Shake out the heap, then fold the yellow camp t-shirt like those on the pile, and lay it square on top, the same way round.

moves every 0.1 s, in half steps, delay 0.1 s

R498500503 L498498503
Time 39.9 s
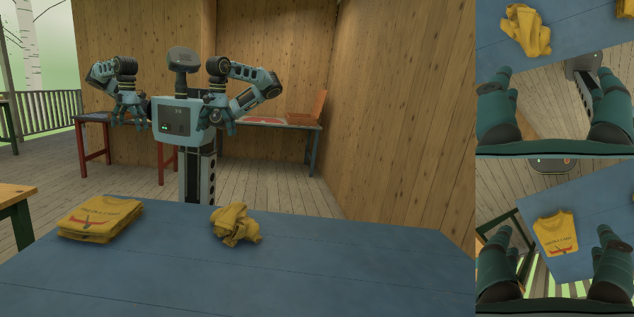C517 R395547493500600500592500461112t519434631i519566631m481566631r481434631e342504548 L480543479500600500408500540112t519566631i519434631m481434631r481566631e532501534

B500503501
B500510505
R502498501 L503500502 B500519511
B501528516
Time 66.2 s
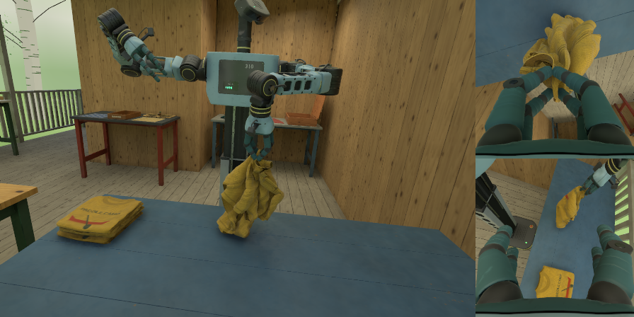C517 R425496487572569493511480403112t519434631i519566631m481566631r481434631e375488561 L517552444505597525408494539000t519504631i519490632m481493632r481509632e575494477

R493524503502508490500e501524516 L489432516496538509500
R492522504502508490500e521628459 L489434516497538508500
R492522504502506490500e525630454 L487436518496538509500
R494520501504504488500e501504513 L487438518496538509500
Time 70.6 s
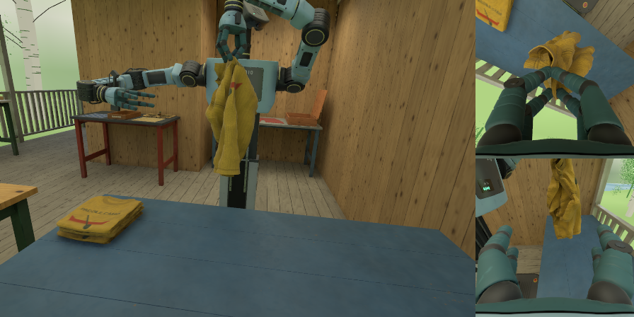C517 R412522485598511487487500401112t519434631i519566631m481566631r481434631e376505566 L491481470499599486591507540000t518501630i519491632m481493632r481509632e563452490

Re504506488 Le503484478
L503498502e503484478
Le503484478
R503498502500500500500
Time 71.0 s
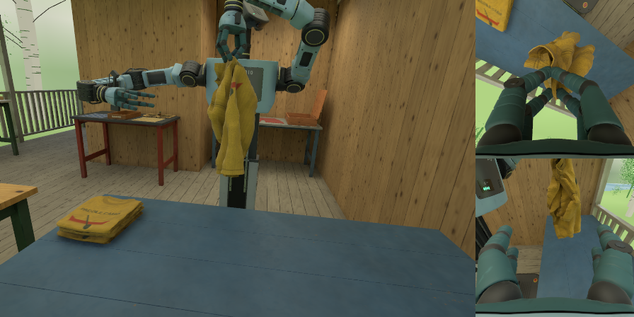C517 R412522485598511487487500401112t519434631i519566631m481566631r481434631e376505566 L491481470499599486591507540000t518501630i519491632m481493632r481509632e563452490

hold
hold
hold
hold
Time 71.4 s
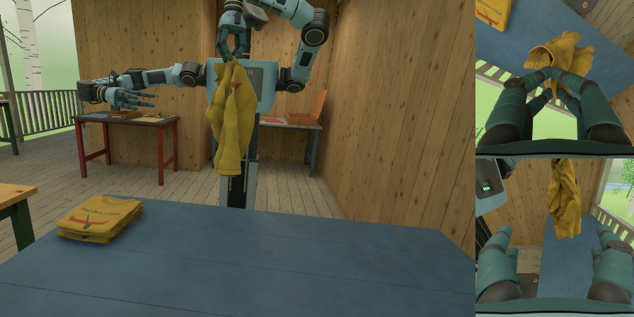C517 R412522485598511487487500401112t519434631i519566631m481566631r481434631e376505566 L491481470499599486591507540000t518501630i519491632m481493632r481509632e563452490

hold
hold
hold
hold
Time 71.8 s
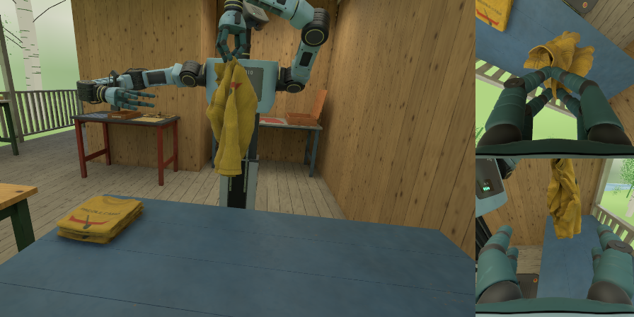C517 R412522485598511487487500401112t519434631i519566631m481566631r481434631e376505566 L491481470499599486591507540000t518501630i519491632m481493632r481509632e563452490

hold
hold
hold
L503606502
L503678502e530562460
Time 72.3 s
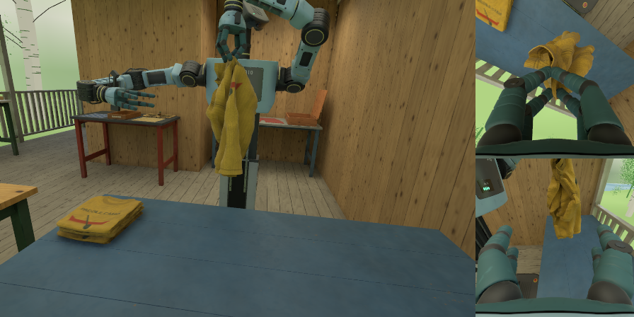C517 R412522485598511487487500401112t519434631i519566631m481566631r481434631e376505566 L491482470499599486591507540000t518501630i519491632m481493632r481509632e563452490

L503574502e511524484
L499422502e480470518
L493468507e487488505
L492598511e503534478
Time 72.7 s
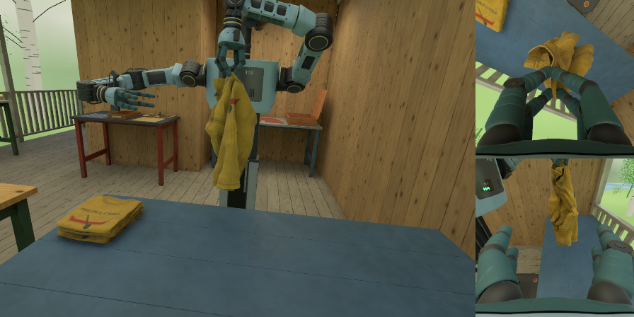C517 R413522484598511487487500401112t519434631i519566631m481566631r481434631e376505566 L490490469498599486591507540000t518501630i519491632m481493632r481509632e565456487

L493540507e497516491
L497406500e473468521
L496456502e484484509
L494592508e502532480
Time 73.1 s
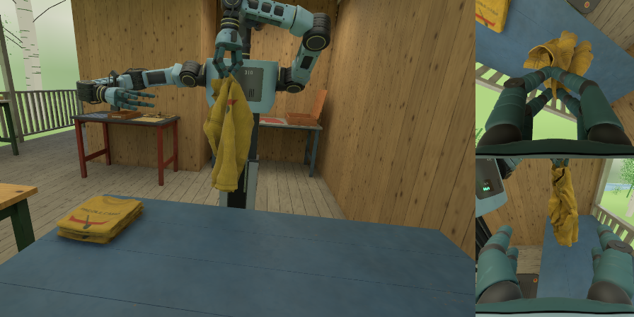C517 R412522484598511487487500401112t519434631i519566631m481566631r481434631e376505566 L489491469498599486591507540000t518501630i519491632m481493632r481509632e564456487

L494540508e495514489
L495404504e472468522
L493446503e483482510
L493590510e502532480
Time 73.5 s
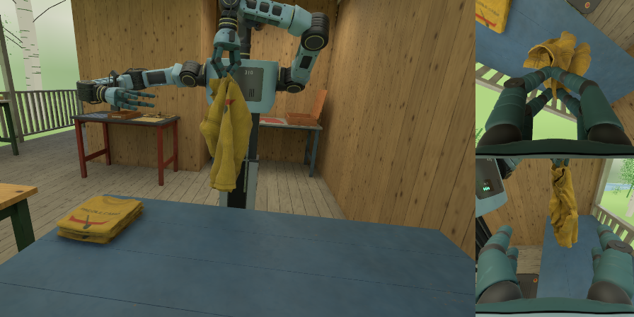C517 R412522484598511487487500401112t519434631i519566631m481566631r481434631e376505566 L487490469499599486591507540000t518501630i519491632m481493632r481509632e562456487

L498620506
L503552502
L504494501
hold
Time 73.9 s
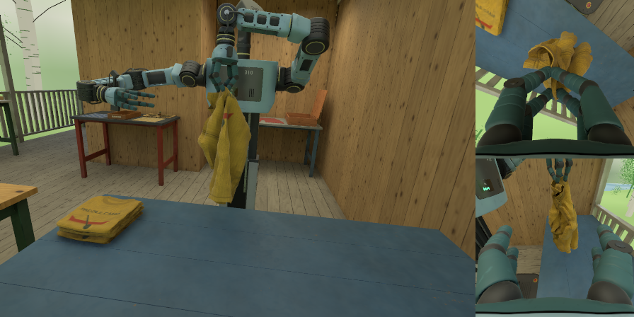C517 R412522485598511487487500401112t519434631i519566631m481566631r481434631e376505566 L486505470499599486591507540000t518501630i519491632m481493632r481509632e563459485

hold
hold
hold
hold
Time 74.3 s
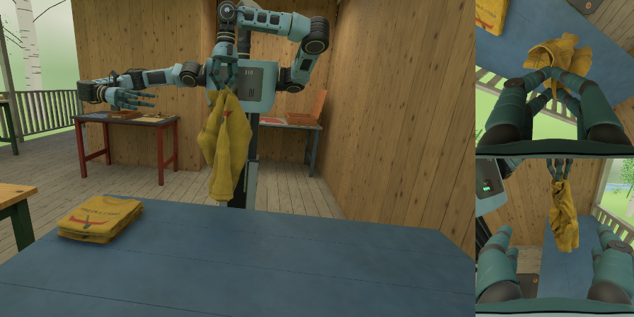C517 R412522485598511487487500401112t519434631i519566631m481566631r481434631e376505566 L486504470499599486591507540000t518501630i519491632m481493632r481509632e563459485

hold
hold
hold
hold
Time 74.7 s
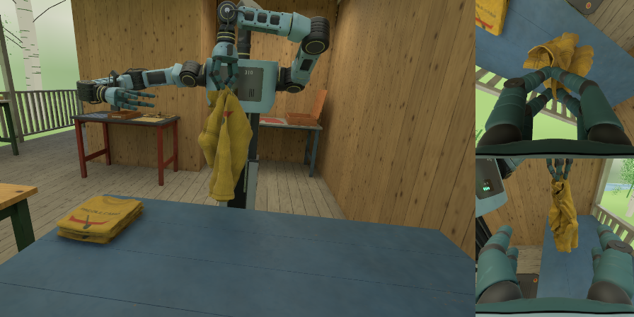C517 R412522485598511487487500401112t519434631i519566631m481566631r481434631e376505566 L486504470499599486591507540000t518501630i519491632m481493632r481509632e563459485

hold
hold
hold
hold
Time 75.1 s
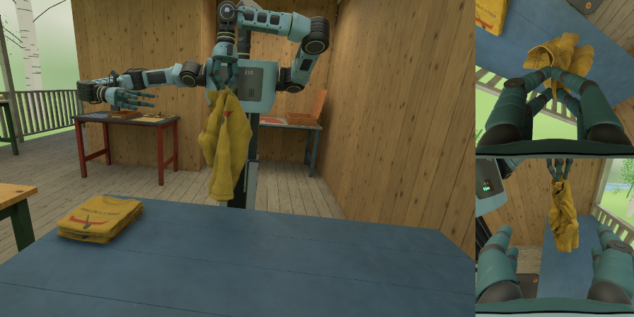C517 R412522485598511487487500401112t519434631i519566631m481566631r481434631e376505566 L486504470499599486591507540000t518501630i519491632m481493632r481509632e563459485

hold
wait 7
R503498502499500502500
R503500502499500504500
R506502499499500509500e498486496
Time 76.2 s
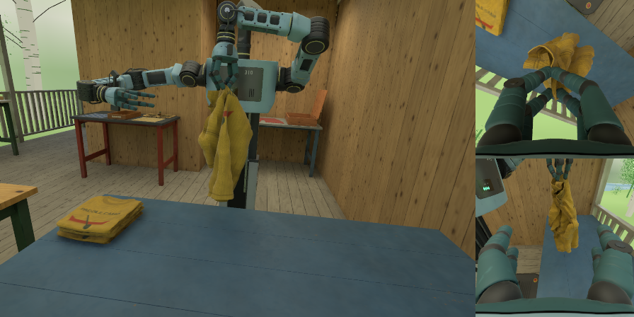C517 R412522485598512487487499401112t519434631i519566631m481566631r481434631e376505566 L486504470499599486591507540000t518501630i519491632m481493632r481509632e563459485

R507502497499500512500
R509504494497500515500e496474492
R511506491495498518500e495472489
R518510488494496523500e494470484
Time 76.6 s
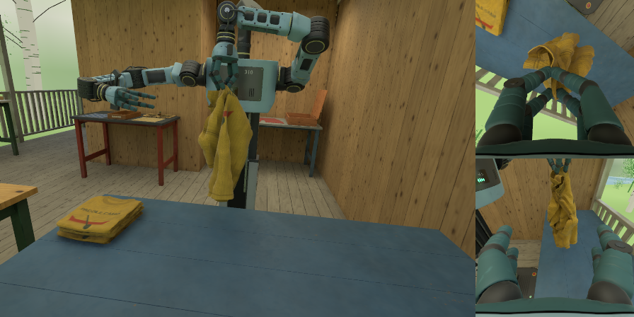C517 R413523484597519486487497401112t519434631i519566631m481566631r481434631e376503566 L486504470499599486591507540000t518501630i519491632m481493632r481509632e563459485

R525512486493494524500e495470479
R533514481492492526500
R539516479490490525500
R549520475487488525500
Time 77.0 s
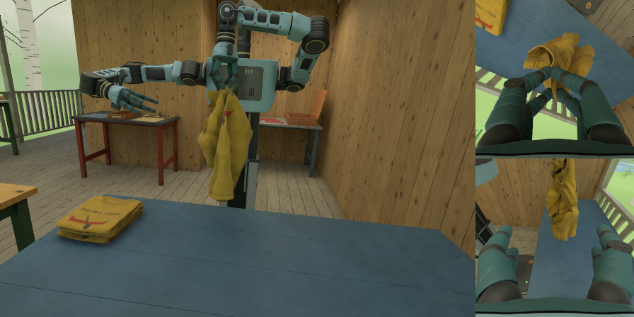C517 R417526480594533489492491401112t519434631i519566631m481566631r481434631e375497563 L486504470499599486591507540000t518501630i519491632m481493632r481509632e563458485

R559524475485486521500
R569526475482482519500
R578528476481482513500
R584528478479482510500
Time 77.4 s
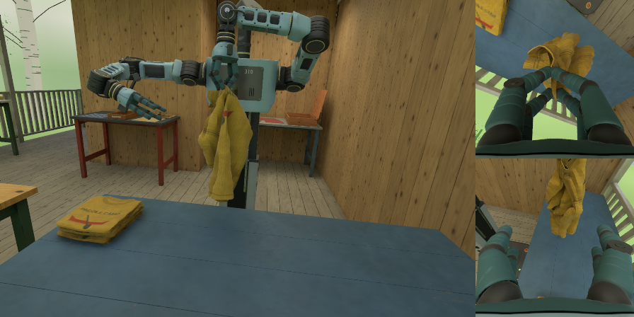C517 R428531475590544495504481402112t519434631i519566631m481566631r481434631e375493555 L486504470499599486591507540000t518501630i519491632m481493632r481509632e563458485

R589526481478484504500
R589522484474486499500
R585520486475488494500
R578514489474492489500
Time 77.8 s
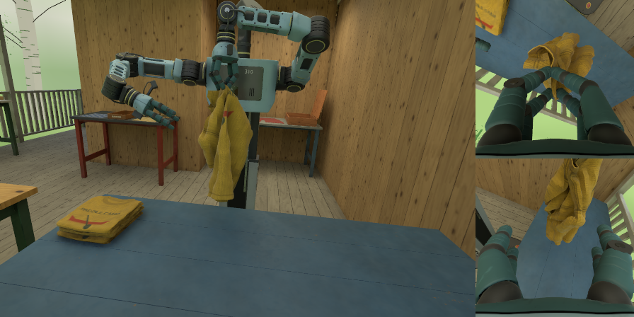C517 R443536472589545498514468406112t519434631i519566631m481566631r481434631e376489545 L486504470499599486591507540000t518501630i519491632m481493632r481509632e563458485

R570510490475498487500
R560504491474504484500
R546502490477508484500
R531498490479512485500
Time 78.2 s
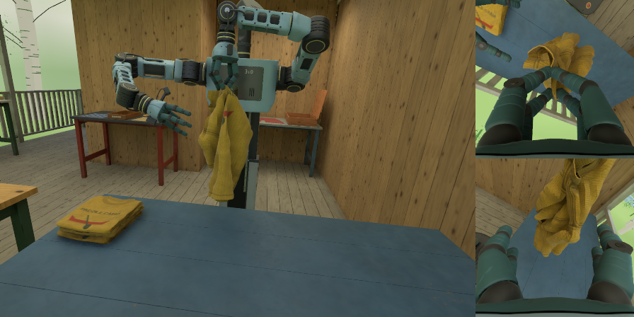C517 R455538469592538493513453413112t519434631i519566631m481566631r481434631e377490540 L486504470499599486591507540000t518501630i519491632m481493632r481509632e563458485

R520498489480514486500
R508498489482516487500
R500498490484518489500e507624553
R493498493487518491500e541716577
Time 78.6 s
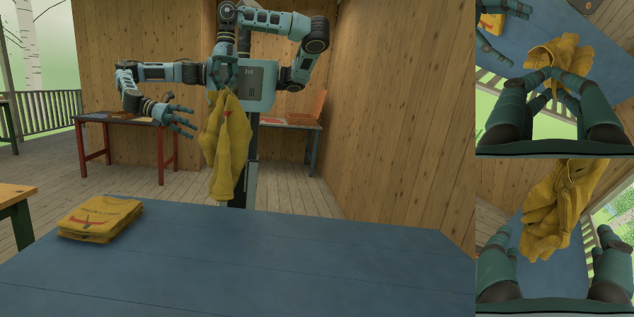C517 R459537466594528482502442419112t519434631i519566631m481566631r481434631e377497542 L486504470499599486591507540000t518501630i519491632m481493632r481509632e563458485

R484498491490520493500e544702580
R459498486490530493500e543668586 L503498502
R432508479493538495500e535624590
R431512486
